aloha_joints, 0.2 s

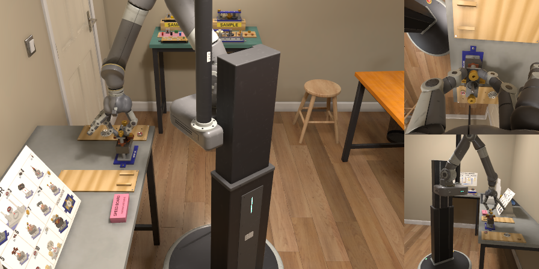R joints -33 26 15 129 -23 30 -1, 337 299 983, 0 0 -100, 58 81 1, 23, tips 0 -22 176, 30 123 158, 0 24 179, -30 123 158. Torso joints 879. Base. Camera -1009 835 1863, 69 -49 -54, -58 -81 -1
[-0.577, 0.453, 0.267, 2.257, -0.396, 0.524, -0.024, 0.15, 0.000, -0.022, 0.176, 0.030, 0.123, 0.158, 0.000, 0.024, 0.179, -0.030, 0.123, 0.158, 0.879, 0.000, 0.000, 0.000]

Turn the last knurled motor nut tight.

[-0.535, 0.450, 0.264, 2.265, -0.397, 0.523, -0.062, 0.07, 0.000, -0.023, 0.176, 0.030, 0.125, 0.157, 0.000, 0.021, 0.178, -0.030, 0.124, 0.157, 0.879, 0.000, 0.000, -0.001]
